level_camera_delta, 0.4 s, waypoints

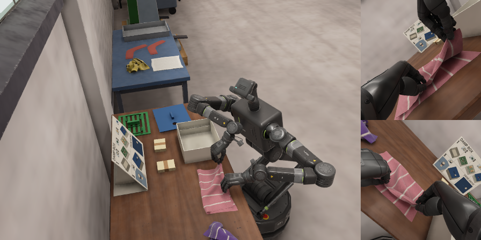R 125 1262 1345, 1 100 -1, -94 1 -34, 0, tips 15 38 126, 21 51 126, 4 48 126, -13 47 122, -28 49 109. L 143 1324 1208, -43 90 4, 90 43 -8, 0, tips 15 -39 125, 22 -52 126, 4 -49 126, -13 -47 122, -27 -49 109. Base. Camera 1356, -4 58 81, 100 7 0

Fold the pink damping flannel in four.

R500505501t502525490i499487495m501493496r500501500l500500500 L501498499t502475490i498515494m501507496r500500500l500500500 B500500500
